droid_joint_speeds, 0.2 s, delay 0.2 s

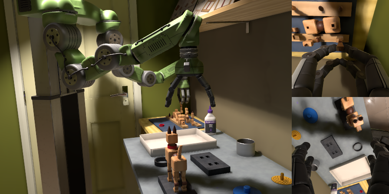R joints 4 23 79 12 118 150 -74, 597 -230 271, 0 0 -100, -99 -14 0, 126, tips 18 -74 147, 18 74 147, -18 74 147, -18 -74 147. L joints 56 25 29 56 125 142 14, 375 635 112, 0 0 -100, -57 82 0, 9, tips 18 12 146, 18 -13 146, -18 -6 146, -18 4 147. Torso joints 670. Base. Camera 779 -1106 436, -36 92 -16, 93 35 -5

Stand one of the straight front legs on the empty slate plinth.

[0.00, 0.00, 0.00, 0.00, 0.00, 0.00, 0.00, 0.00, 0.000, 0.000, 0.000, 0.000, 0.000, 0.000, 0.000, 0.000, 0.000, 0.000, 0.000, 0.000, -0.27, -0.64, 1.17, -0.29, -0.59, 0.66, -0.93, 1.00, 0.000, 0.000, 0.000, 0.000, 0.000, 0.000, 0.000, 0.000, 0.000, 0.000, 0.000, 0.000, 0.000, 0.000, 0.000, 0.00]
